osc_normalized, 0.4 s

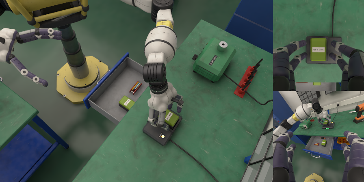R 623 -99 525, 43 82 -37, 76 -55 -34, 202, tips 29 -117 235, 29 116 235, -29 116 235, -29 -116 235. L 1003 366 257, 32 20 -93, 52 -85 0, 99, tips 29 63 235, 29 -62 235, -29 -63 235, -29 62 235. Camera 1310 21 1327, -42 20 -88, 38 92 3

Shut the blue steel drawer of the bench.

[-0.012, 0.021, -0.026, -0.019, 0.005, 0.000, -0.86, 0.000, 0.075, 0.000, 0.000, -0.075, 0.000, 0.000, -0.075, 0.000, 0.000, 0.075, 0.000, 0.000, 0.000, 0.031, 0.000, 0.000, 0.000, -0.02, 0.000, 0.000, 0.000, 0.000, 0.000, 0.000, 0.000, 0.000, 0.000, 0.000, 0.000, 0.000]
